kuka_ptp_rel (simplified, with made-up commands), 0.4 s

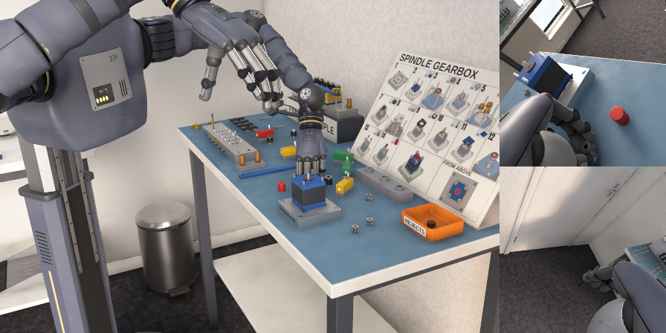R joints 100 43 -67 103 -108 97 -126, 559 -183 383, 0 0 -100, 100 0 0, 96, tips 15 -12 123, 21 106 124, 4 106 125, -13 107 122, -28 104 102. L joints 90 74 -122 103 122 -35 -66, 437 314 19, 0 0 -100, -36 93 0, 8, tips 15 -35 124, 24 -57 126, 7 -57 126, -10 -40 65, -21 -39 59. Torso joints 745. Base. Camera 939 -806 575, -47 80 -38, 87 49 -5

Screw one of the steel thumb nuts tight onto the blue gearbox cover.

R: PTP_REL {A1 0.01, A2 0.05, A3 0.03, A4 0.09, A5 0.02, A6 0.02, A7 0.03}
L: PTP_REL {A1 1.45, A2 1.02, A3 0.26, A4 1.18, A5 -1.36, A6 -1.09, A7 2.23}
L: GRIP(0.0)
L: SET_thumb({thumb_x 0.5, thumb_y -2.2, thumb_z -0.7})
L: SET_index({index_x 0.2, index_y 2.3, index_z -0.7})
L: SET_middle({middle_x -0.1, middle_y 1.5, middle_z -0.9})
L: SET_ring({ring_x 0.0, ring_y 0.0, ring_z -2.9})
L: SET_little({little_x 0.6, little_y 0.2, little_z -2.3})
